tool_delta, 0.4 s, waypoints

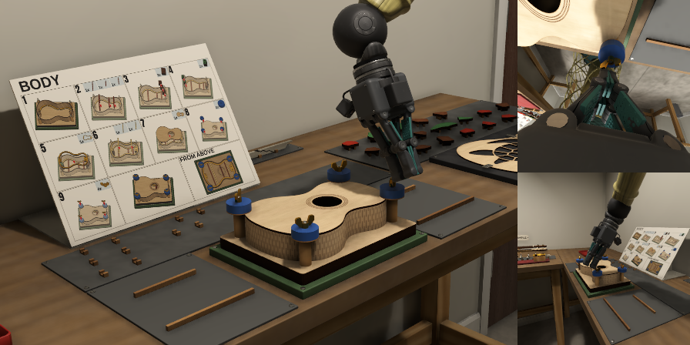R 215 427 1220, 27 88 -39, 83 0 56, 0. Base. Camera 1437, -1 33 94, 100 4 0

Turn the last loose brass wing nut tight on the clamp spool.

R519478491500500500500 B500500500
